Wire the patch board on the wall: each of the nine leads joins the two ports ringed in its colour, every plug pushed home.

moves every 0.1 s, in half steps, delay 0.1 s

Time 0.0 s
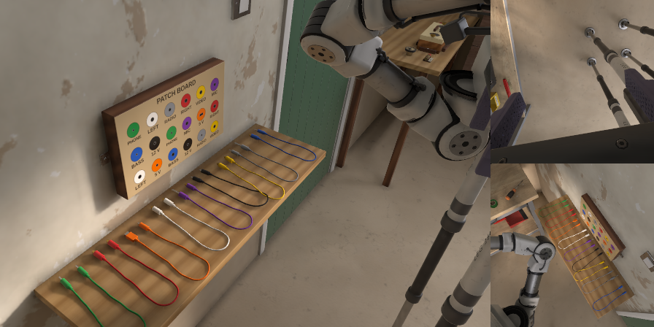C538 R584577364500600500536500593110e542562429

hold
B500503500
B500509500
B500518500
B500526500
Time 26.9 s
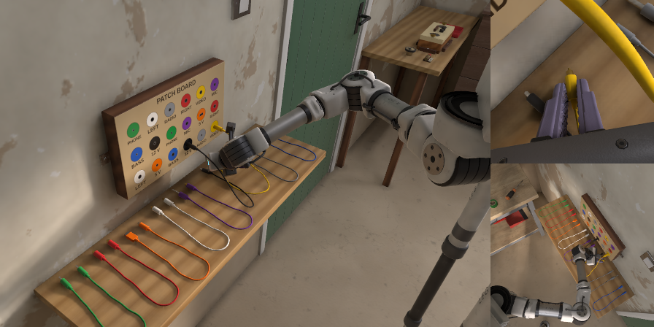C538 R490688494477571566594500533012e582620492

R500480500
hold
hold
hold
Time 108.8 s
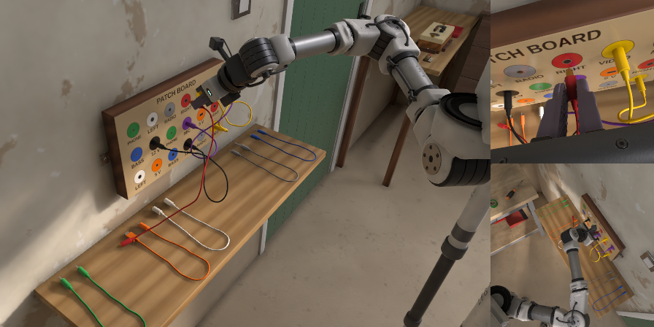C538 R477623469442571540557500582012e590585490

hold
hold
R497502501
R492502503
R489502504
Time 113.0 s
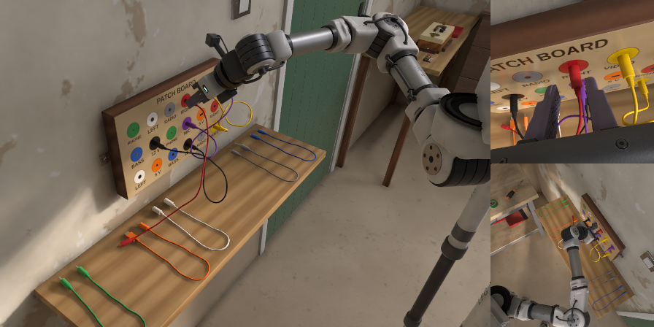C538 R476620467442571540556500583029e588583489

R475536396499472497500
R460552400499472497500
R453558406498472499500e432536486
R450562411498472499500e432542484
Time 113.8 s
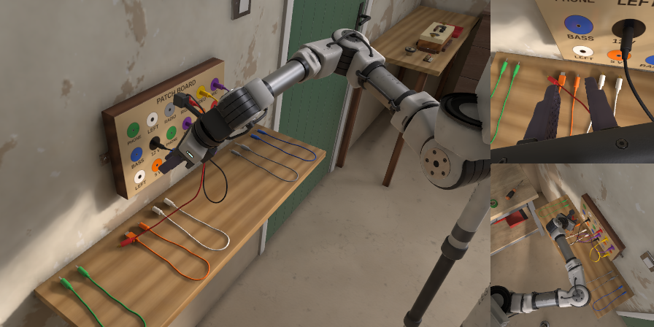C538 R461642426433573514520500598029e564593482

R458588439501476498500
R461588447501478498500
R467574463498482499500
R477552478498488499500
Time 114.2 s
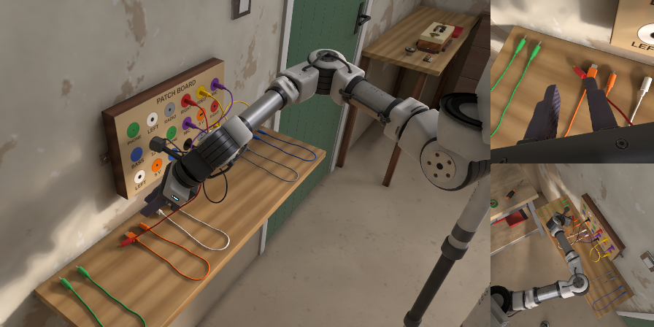C538 R452661412433574502502500600029e553604476

R488524492500494500500
R497506497
hold
hold
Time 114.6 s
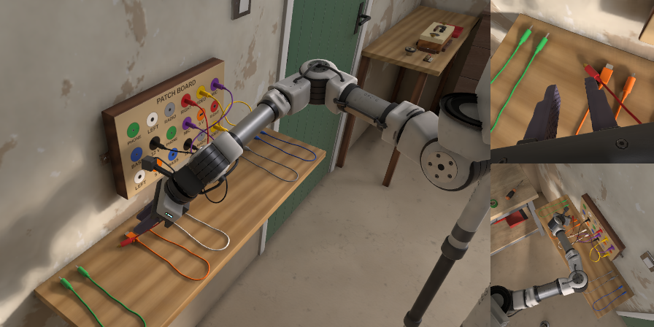C538 R449668409433574498497500600029e550608475

hold
R491520505499498502503
R480540511499496506500
R472558518499492511500
R471564524500488513500e516562509
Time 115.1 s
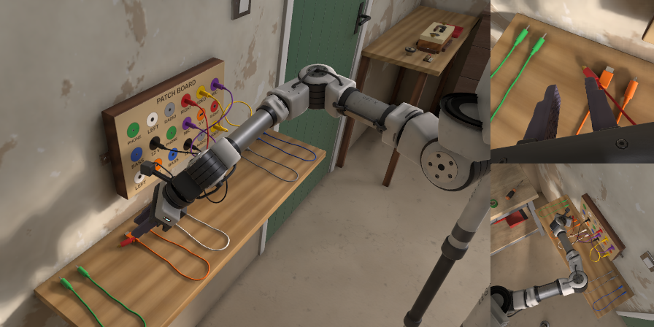C538 R446673411431572496494500600030e550611475

R479556528499490511500e519552511
R488540525498494508500
R494520517
R499506506
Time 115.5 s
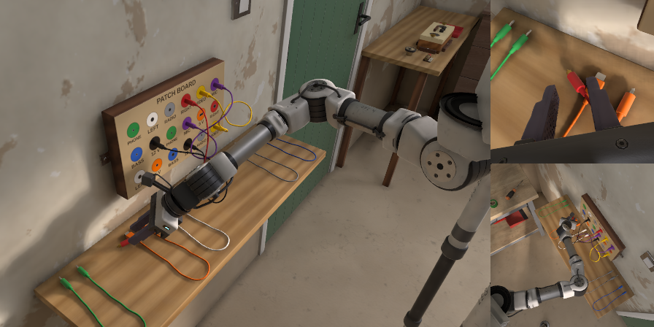C538 R442684416426567491488500599032e553622476

hold
hold
R486514498502494490500
R475524497503490479500
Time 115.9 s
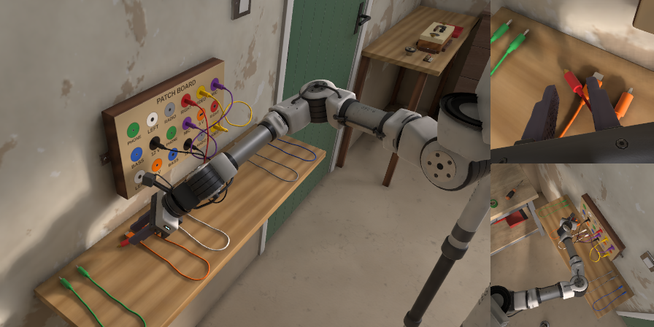C538 R441685417427568491488500599032e553622477

R477524498504492482500
R487520499502494490500
hold
R499512502
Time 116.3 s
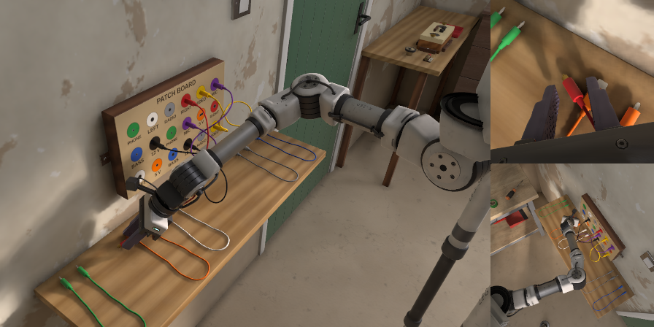C538 R437689416435575488482500598032e546616471

hold
hold
R500512500499500497468
hold
hold
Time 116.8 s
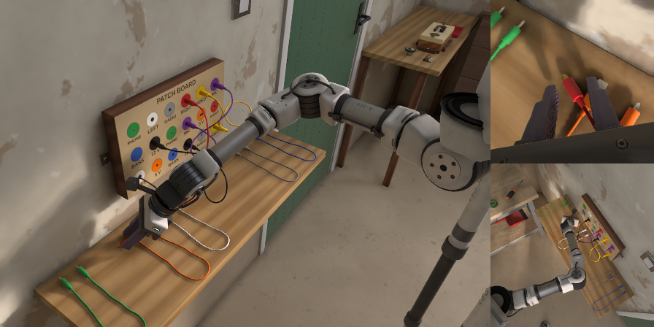C538 R437689416435575488481500598032e546616471

hold
hold
R502512496
R502504496
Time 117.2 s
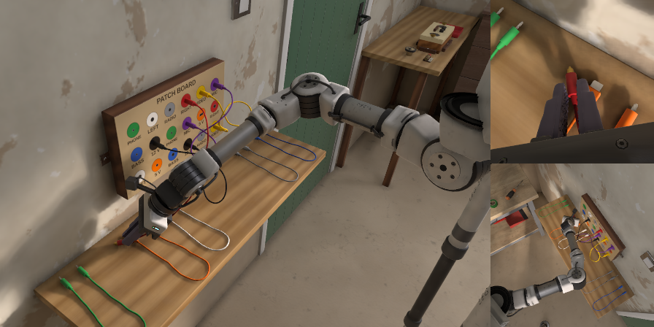C538 R437689416435575488482499598012e546616471

R502490496
R501476498
R500466500
R500472500
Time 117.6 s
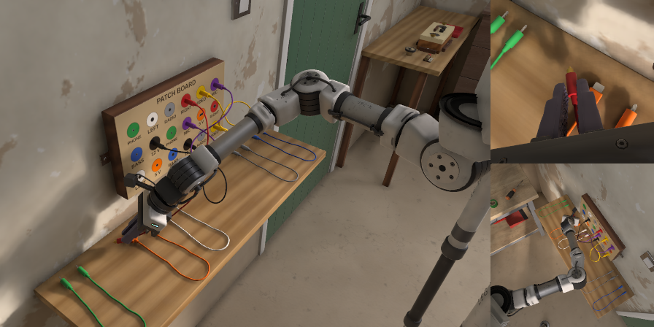C538 R437685416436576488481500598012e546614471

hold
R500498500
hold
hold
R518494480500498504500
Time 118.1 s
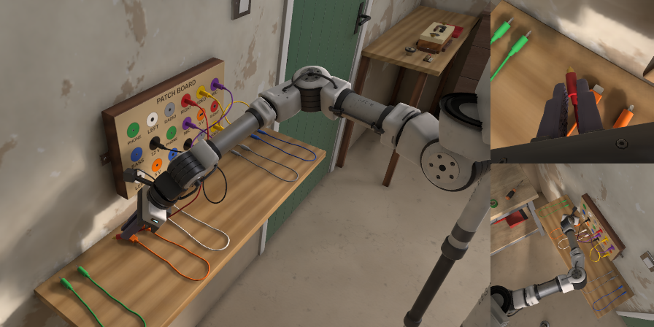C538 R437683416436576488481500598012e546611472

R534492460498496510500
R534514460498496510500
R524540471498496508500
R514546484
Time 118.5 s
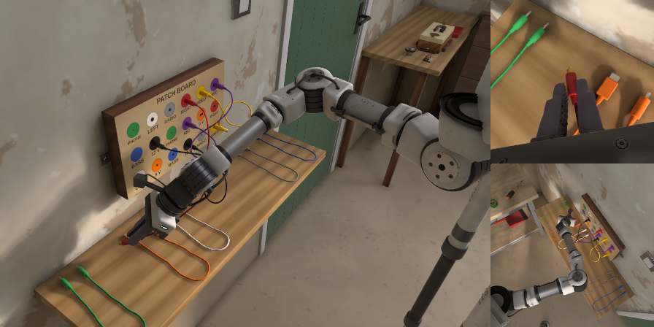C538 R443683410432572486480500598012e549614474

R503534497499498502500
R502516501
R502508501
hold
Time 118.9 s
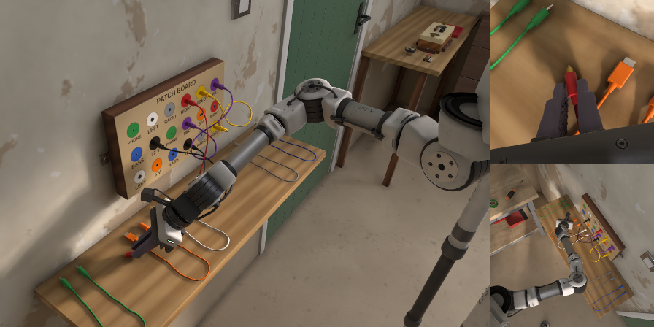C538 R444690408430570484478500598012e550621474

hold
R500500500500500500500
hold
hold
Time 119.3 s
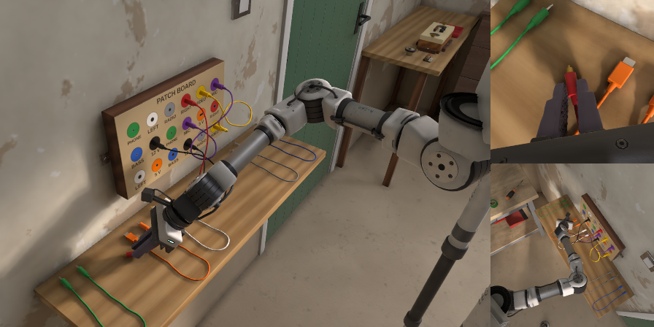C538 R444690408430570484478500598012e550621474

hold
R500500500500500500517
hold
hold
hold
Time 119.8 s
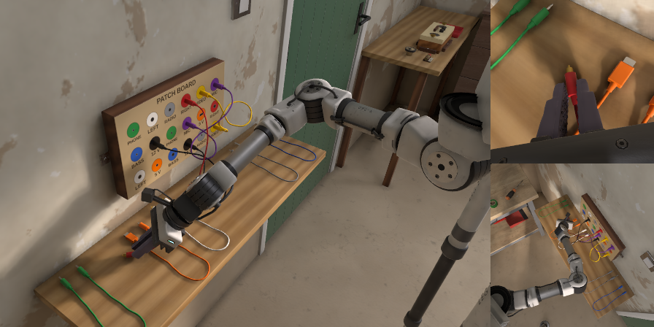C538 R444690408430570484478500598014e550621474

hold
hold
hold
R499496502
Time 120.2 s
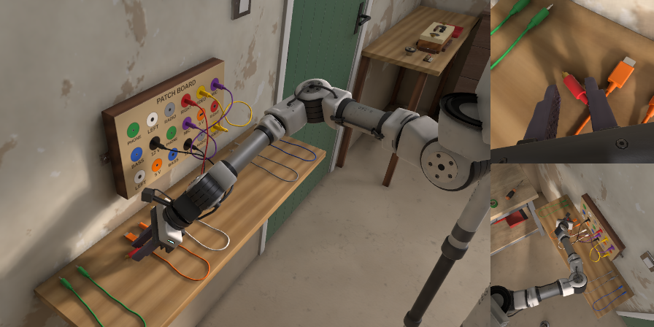C538 R444690408430570484478500598029e550621474

R499486502501500498500
R498478499
R496476498
R498482499
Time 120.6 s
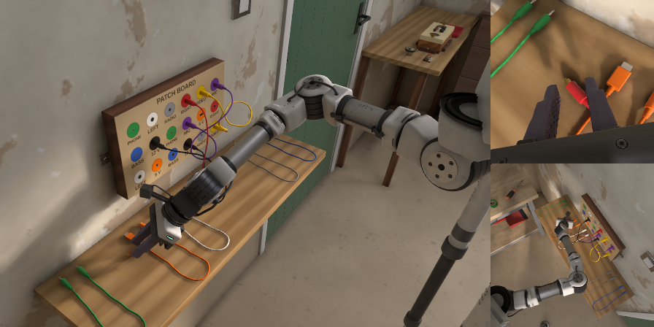C538 R444686408431571485478500598029e550618474

hold
hold
hold
hold
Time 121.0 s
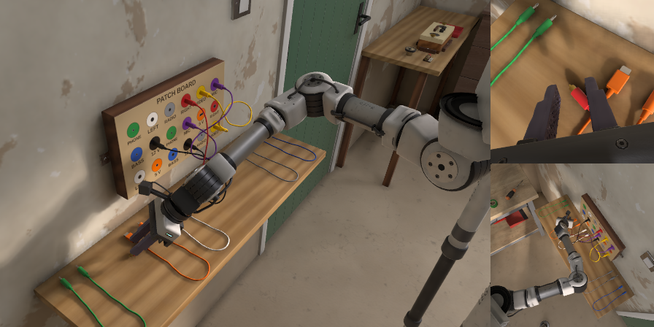C538 R444685408431571485478500598029e549616474

hold
hold
hold
R502508505499490497504
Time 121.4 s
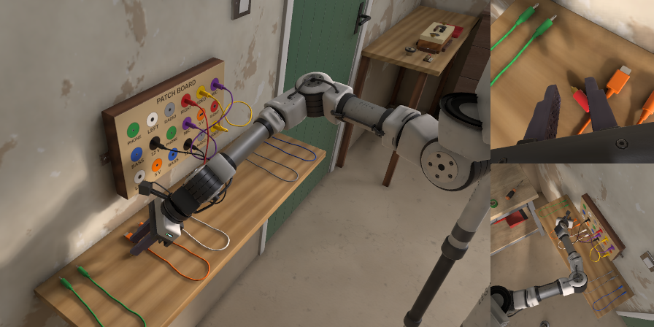C538 R444685408431571485478500598029e549616474

R506518511500482496500
R507520514503478495500
R505520509503480495500
R503518503500486496500
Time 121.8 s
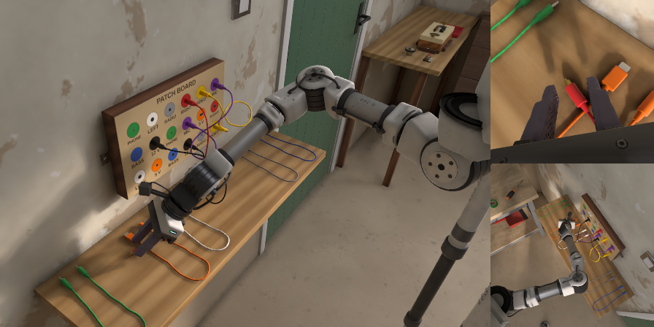C538 R445688410436573476465500594033e550613475

R501516503499492497500
R501510503
hold
hold
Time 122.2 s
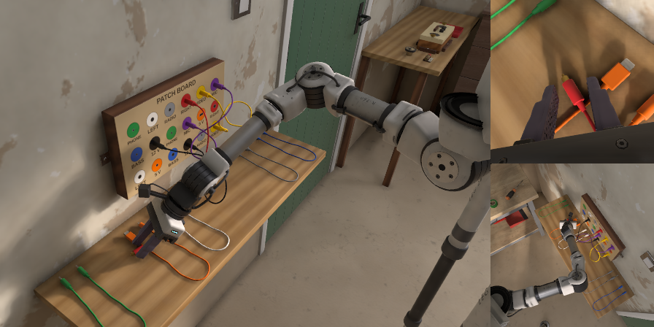C538 R445690410438574473460500592033e549610474

R500504500501500498468
hold
hold
hold
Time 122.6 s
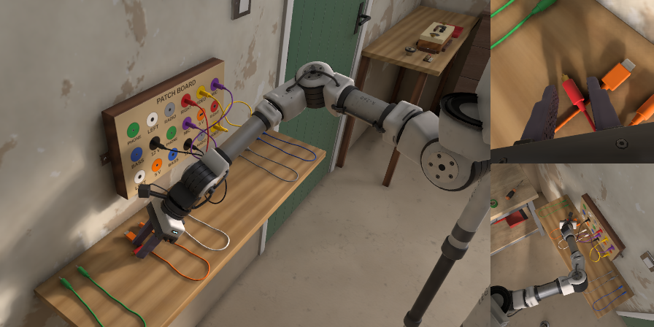C538 R445690410438574473460500592033e549610474

hold
hold
hold
hold
hold
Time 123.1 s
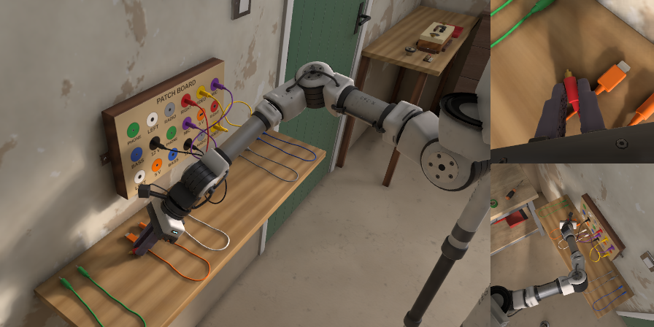C538 R445691410438574473460500592013e549610474

hold
R500500500
R500488500
R500472500
R500464500
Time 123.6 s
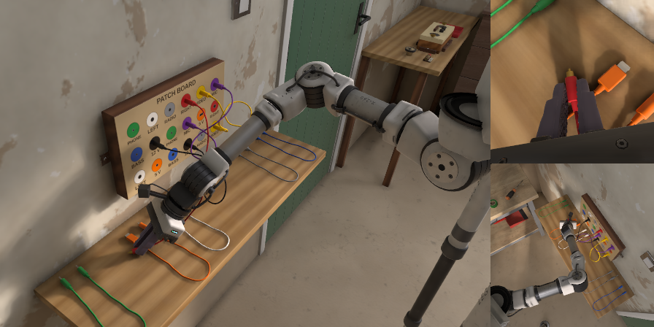C538 R445690410439574473460500592012e549609474

R502468501
R502482501
hold
hold
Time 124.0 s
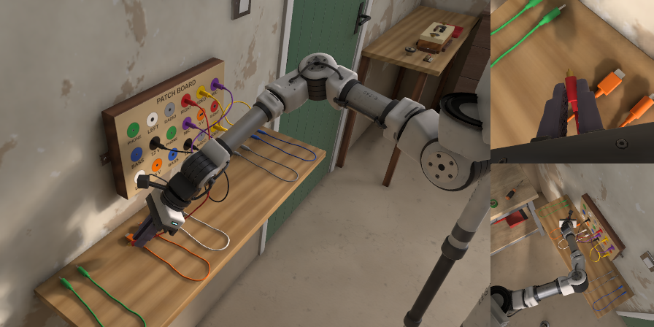C538 R446684410439574473460500592012e550604474

hold
R503484497500510500500
R507466494500520500500
R511446494500528500500
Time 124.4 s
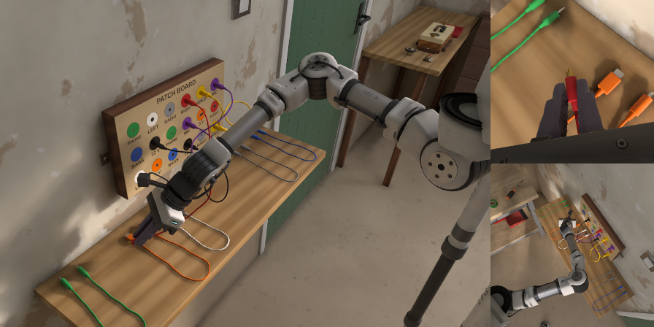C538 R446681410437574476465501594012e550604474

R516436494500534500500
R519428498500536500500
R522426501500536500500
R525422507500536500500e504462495
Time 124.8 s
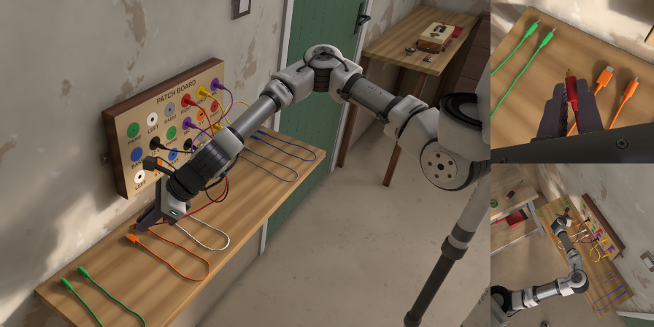C538 R450667410433574492489501599012e551599475

R527418513500538500500
R532414521500538500500
R538410528500536500500
R541410534501534498500e527460508
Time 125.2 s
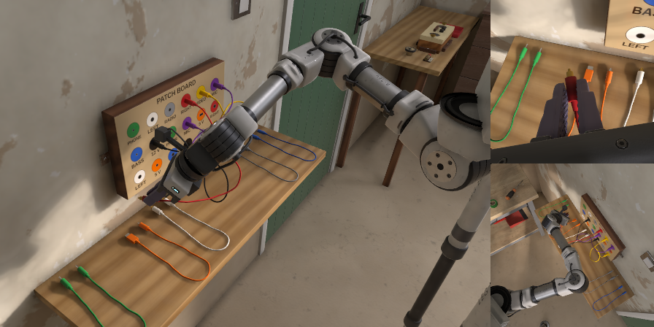C538 R457648413434574511517501598012e553589474

R545414541501530498500e529480513
R550422549500528500500e539482520
R552426555500526500500e541494525
R556432561501522498500e548496529
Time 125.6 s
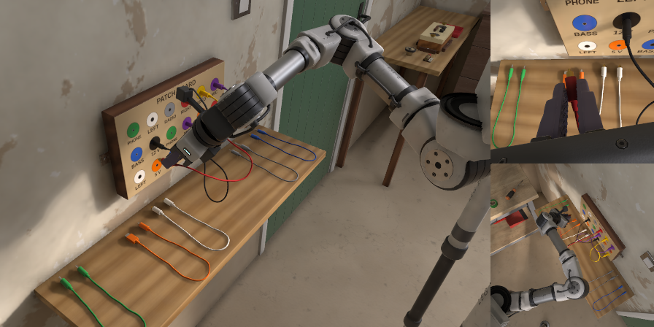C538 R467630423438574526539501592012e560582476

R560440567501518498500e562486528
R562448570500514500500
R563456573500512500500
R563464578501510498500
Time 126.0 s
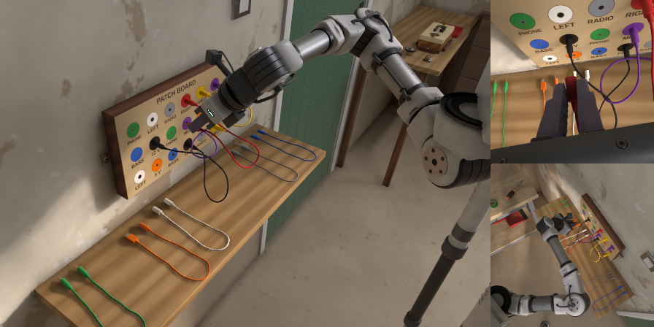C538 R481617437442574534551501586012e574580483

R565472578501508498500
R565478578500506500500e596516526
R565484583500506500500e597526525
R565490585e597530518
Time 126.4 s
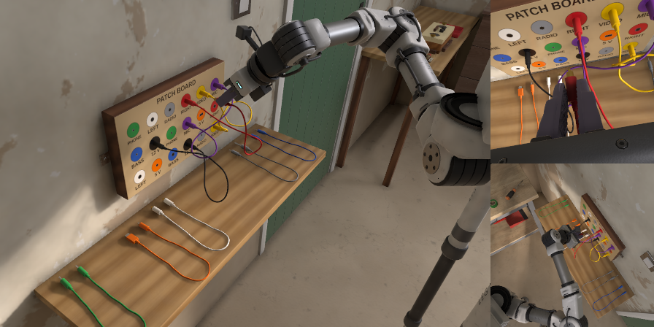C538 R495611455444574537555500583012e594580489

R563496584500504500500
R563506584
R561514583e603528497
R558524584
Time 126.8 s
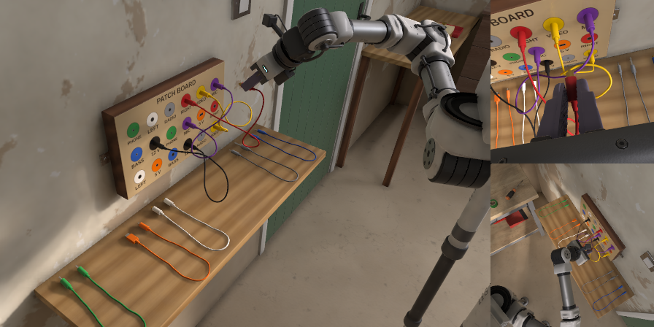C538 R509611473445574538557500582012e616588492

R553534581
R540554576
R526570567
R505584557
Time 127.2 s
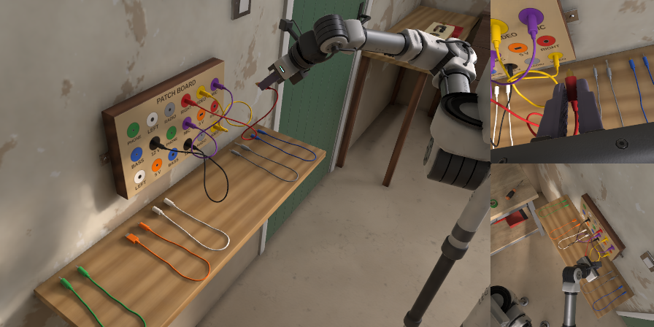C538 R519621491445574538557501582012e635597490

R481586546
R449572538
R426552528e433526522
R412530499e409510522
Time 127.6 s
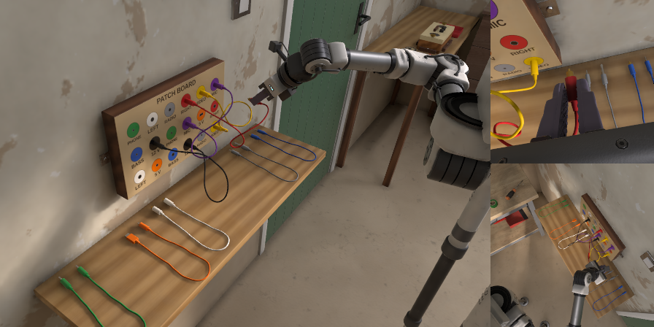C538 R512637501445574538557500582012e635608492

R412512471e404496518
R428498456e420490512
R451494458e440492506
R477496474
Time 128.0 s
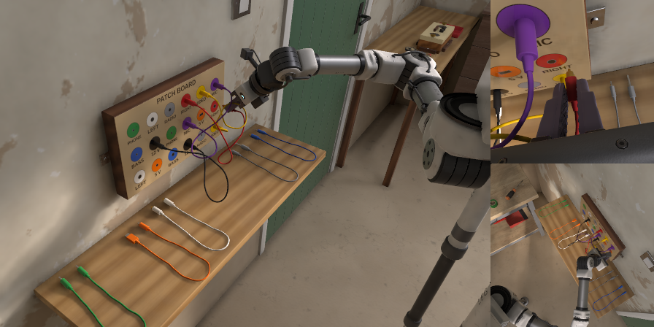C538 R495640495445574538557500582012e616608495

hold
hold
R500500500
hold
R497500501
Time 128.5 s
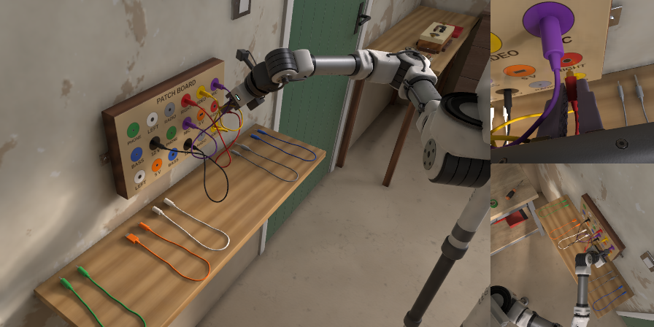C538 R494639493445574538557501582012e612608496

R496502505
R493502506501500498500
R490500507
R490500507
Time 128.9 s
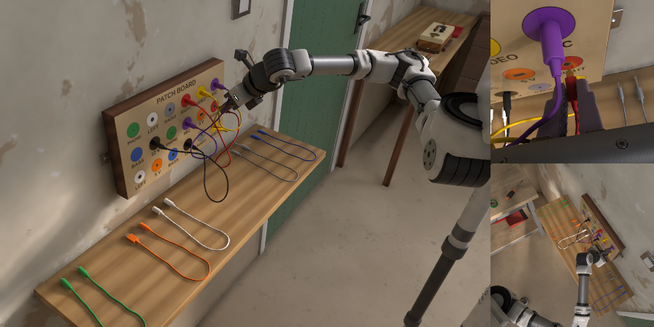C538 R492640493445574538557500582012e611608496

R490500507
R490500507
R491500509
R490500508
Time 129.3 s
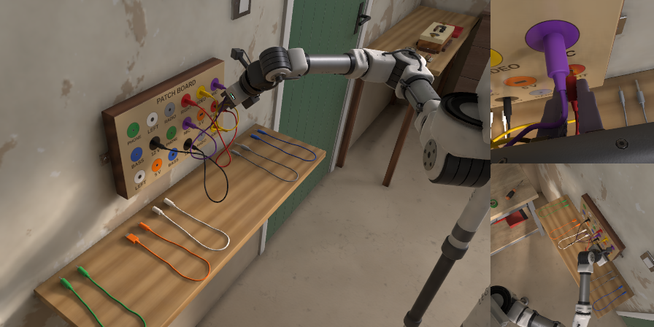C538 R491640494445574538557500582012e609607496

R489500510
R486500511
R485500513
R483502514
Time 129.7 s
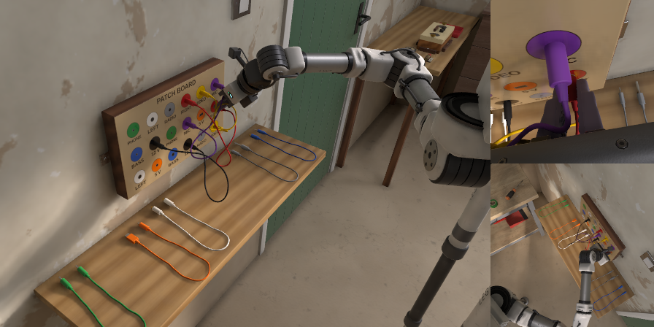C538 R489640495446575538557500582012e608607496

R483500514
R497502501500500500500
R499502502501500503500
hold
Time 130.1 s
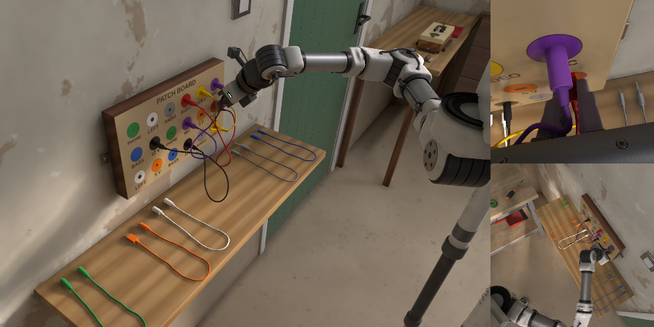C538 R489640496446575538557499582012e607606496

hold
hold
hold
R500500500
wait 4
R500500500500500500512
hold
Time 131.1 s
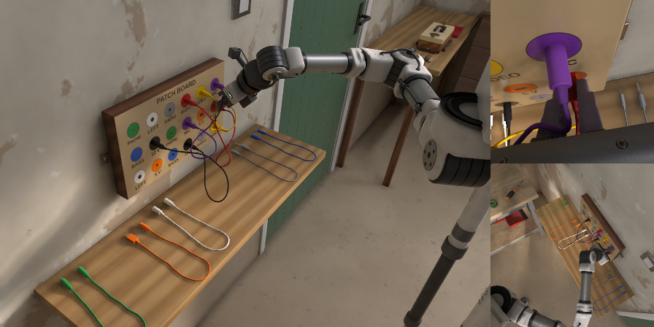C538 R489640496445574538557500582012e608607496

hold
hold
hold
hold
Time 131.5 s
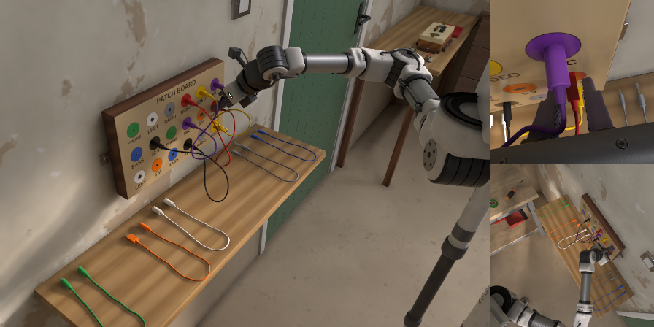C538 R489640496445574538557500582024e608607496

R506492496
R520476485
R538456471499500502500
R550440459
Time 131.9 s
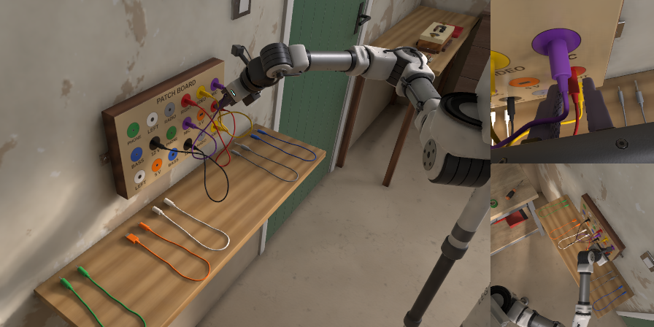C538 R492636493445574538557500582024e610605496

R551432446
R544434437
R532440426502502501500e498462495
R517448415
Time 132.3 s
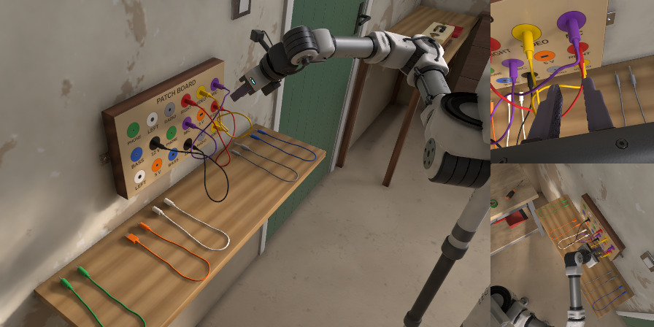C538 R503622481445574539557500582024e616597494

R500460405
R484476400501500503500
R473492400
R464504402
